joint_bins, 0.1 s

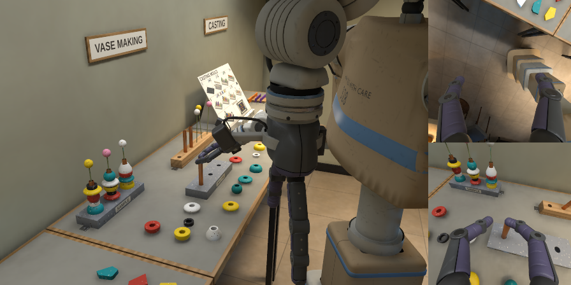R joints -14 6 -3 121 20 -51 87, 429 -354 140, 81 -20 -56, -22 -97 3, 21, tips 0 -20 146, 0 17 145. L joints -17 147 18 119 -51 41 -118, 322 370 370, 0 0 -100, 0 -100 0, 126, tips 0 75 146, 0 -74 147. Torso joints 614. Base. Camera 418 744 640, -3 -93 -38, -100 3 -1

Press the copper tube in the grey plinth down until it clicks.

128 128 128 128 128 128 128 52 128 128 128 128 129 129 128 128 128 128 128 128 128 255 128 128 128 128 128 128 128 128 128 128
